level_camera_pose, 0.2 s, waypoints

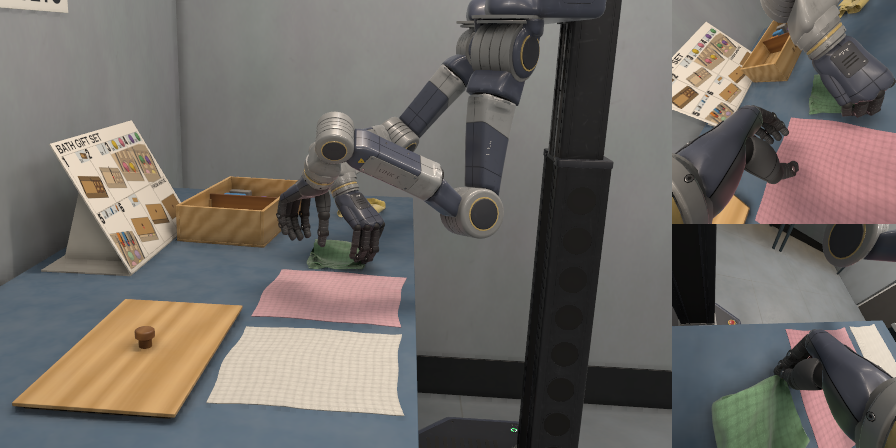R 72 446 1432, -2 100 10, 67 9 -74, 0, tips 12 49 122, 21 46 124, 3 54 127, -12 47 121, -27 49 109. L -37 368 1300, 7 100 5, 57 0 -82, 44, tips 15 -18 125, 21 -76 125, 4 -76 126, -12 -77 122, -27 -79 109. Base. Camera 475, 0 26 97, 100 -2 0
R518612608498600510567509426000t500500500i500500500m500500500r500500500l500500500 L491592575507600505557500418044t500500500i500500500m500500500r500500500l500500500 B500500500

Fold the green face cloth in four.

Rt507528484i498483491m501488494
